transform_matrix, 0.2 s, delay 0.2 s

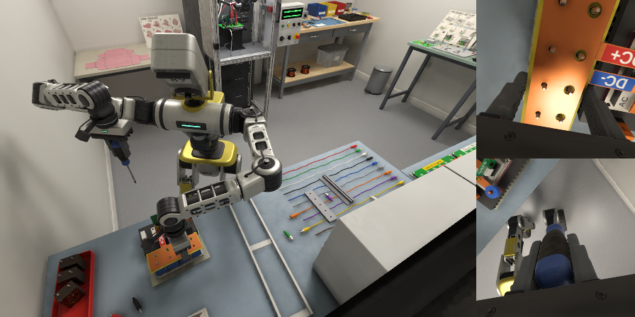R 299 -180 298, 0 0 -100, 3 -100 0, 29. L 486 51 80, 0 -1 -100, -80 -60 0, 65. Base. Camera 795 281 807, -72 -10 -69, -15 99 0
right matrix: 0.999 0.035 0.000 0.299 0.035 -0.999 -0.001 -0.180 0.000 0.001 -1.000 0.298; gripper: 0.029
left matrix: 0.602 -0.798 0.002 0.486 -0.798 -0.602 -0.009 0.051 0.008 0.004 -1.000 0.080; gripper: 0.065
base: 0.000 0.000 0.000

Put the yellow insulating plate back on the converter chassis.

right gripper: 0.000
left gripper: 0.086
